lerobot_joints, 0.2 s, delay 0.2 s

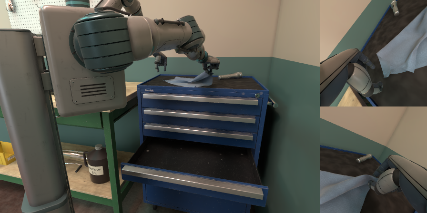R joints 98 -19 63 38 -108 -45 100, 725 226 461, 37 28 -88, 92 0 39, 0, tips 15 42 121, 17 56 121, 7 33 70, -7 28 64, -17 31 57. L joints 143 9 -40 92 74 -37 -59, 561 501 463, 0 -1 -100, -97 -24 0, 22, tips 15 -19 122, 15 -76 123, 6 -36 87, -8 -32 78, -19 -32 70. Torso joints 832. Camera -15 -597 606, 43 85 -30, 89 -46 -2
{"right_j1.pos": 98.1, "right_j2.pos": -19.0, "right_j3.pos": 63.1, "right_j4.pos": 37.8, "right_j5.pos": -108.2, "right_j6.pos": -45.0, "right_j7.pos": 100.2, "right_grip.pos": 0, "right_thumb_x.pos": 15.1, "right_thumb_y.pos": 42.1, "right_thumb_z.pos": 121.4, "right_index_x.pos": 16.6, "right_index_y.pos": 56.3, "right_index_z.pos": 121.1, "right_middle_x.pos": 6.7, "right_middle_y.pos": 32.6, "right_middle_z.pos": 69.7, "right_ring_x.pos": -7.5, "right_ring_y.pos": 28.2, "right_ring_z.pos": 64.1, "right_little_x.pos": -16.7, "right_little_y.pos": 31.0, "right_little_z.pos": 56.5, "left_j1.pos": 142.7, "left_j2.pos": 9.2, "left_j3.pos": -40.1, "left_j4.pos": 91.8, "left_j5.pos": 73.7, "left_j6.pos": -36.6, "left_j7.pos": -59.4, "left_grip.pos": 24, "left_thumb_x.pos": 15.3, "left_thumb_y.pos": -18.9, "left_thumb_z.pos": 121.8, "left_index_x.pos": 15.3, "left_index_y.pos": -76.1, "left_index_z.pos": 123.1, "left_middle_x.pos": 5.9, "left_middle_y.pos": -36.2, "left_middle_z.pos": 86.9, "left_ring_x.pos": -8.3, "left_ring_y.pos": -31.6, "left_ring_z.pos": 77.8, "left_little_x.pos": -18.5, "left_little_y.pos": -32.4, "left_little_z.pos": 70.1, "t1.pos": 832.1}

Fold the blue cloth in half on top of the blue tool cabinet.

{"right_j1.pos": 95.5, "right_j2.pos": -16.3, "right_j3.pos": 64.8, "right_j4.pos": 39.4, "right_j5.pos": -110.6, "right_j6.pos": -44.3, "right_j7.pos": 98.9, "right_grip.pos": 0, "right_thumb_x.pos": 16.4, "right_thumb_y.pos": 54.9, "right_thumb_z.pos": 116.1, "right_index_x.pos": 18.8, "right_index_y.pos": 43.9, "right_index_z.pos": 117.5, "right_middle_x.pos": 6.7, "right_middle_y.pos": 32.6, "right_middle_z.pos": 69.0, "right_ring_x.pos": -7.7, "right_ring_y.pos": 28.2, "right_ring_z.pos": 63.2, "right_little_x.pos": -16.7, "right_little_y.pos": 31.2, "right_little_z.pos": 57.6, "left_j1.pos": 142.0, "left_j2.pos": 8.3, "left_j3.pos": -40.9, "left_j4.pos": 91.8, "left_j5.pos": 75.6, "left_j6.pos": -37.6, "left_j7.pos": -59.8, "left_grip.pos": 24, "left_thumb_x.pos": 15.1, "left_thumb_y.pos": -18.5, "left_thumb_z.pos": 121.8, "left_index_x.pos": 15.3, "left_index_y.pos": -76.0, "left_index_z.pos": 123.1, "left_middle_x.pos": 5.9, "left_middle_y.pos": -36.4, "left_middle_z.pos": 86.5, "left_ring_x.pos": -8.3, "left_ring_y.pos": -31.3, "left_ring_z.pos": 76.8, "left_little_x.pos": -18.2, "left_little_y.pos": -32.6, "left_little_z.pos": 70.1, "t1.pos": 831.9}
